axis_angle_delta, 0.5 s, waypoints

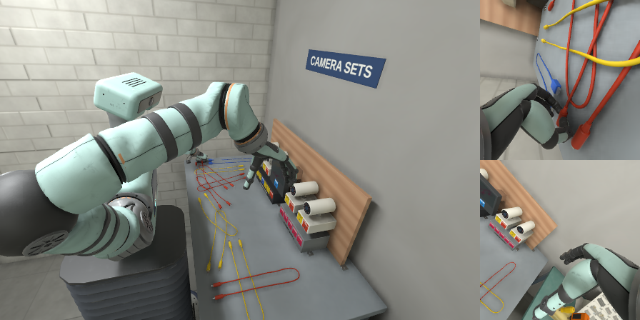R 362 -295 499, 0 0 -100, 100 0 0, 81, tips 13 -10 103, 18 89 104, 3 90 105. L 318 690 2, 1 49 -87, -100 2 0, 3, tips 15 -27 90, 16 -48 91, 6 -37 59. Base. Camera 181 -668 779, 25 84 -48, 96 -26 5

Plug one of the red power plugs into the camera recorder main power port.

right position: 0.0 0.0 0.0
left position: 0.0 -0.1 0.1; gripper: 0.0; thumb: 0.1 -0.2 0.0; index: 0.0 0.2 -0.1; middle: 0.0 0.0 -0.1
base: 0.0 0.0 0.0
